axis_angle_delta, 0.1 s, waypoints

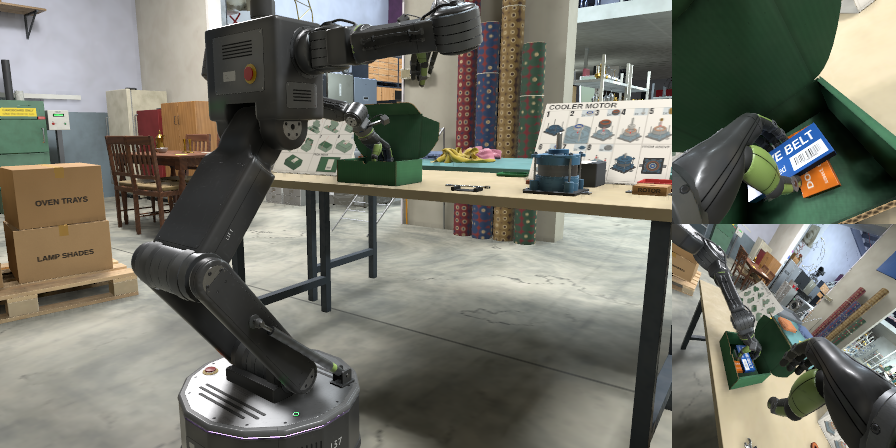R 392 -240 1105, 22 27 -94, 61 72 35, 50, tips 15 14 125, 21 79 125, 4 79 125, -12 80 122, -28 82 109. L 554 7 823, 4 -7 -100, -100 -3 -4, 51, tips 15 -10 124, 21 -77 126, 4 -76 126, -13 -76 122, -28 -73 109. Base. Camera -918 -1080 968, 74 65 -18, 66 -75 -1

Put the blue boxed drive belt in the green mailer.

right position: 0.0 0.0 0.0; rotation: 0.17 -0.84 0.51 0.4; gripper: 5.0; thumb: 0.0 -0.1 0.0; little: 0.0 0.0 0.0
left position: 0.0 0.0 0.0; gripper: 5.7; thumb: 0.0 0.4 0.0; index: 0.0 -0.4 0.0; middle: 0.0 -0.4 0.0; ring: 0.0 -0.5 0.0; little: 0.0 -0.5 0.0
base: 0.0 0.0 0.0
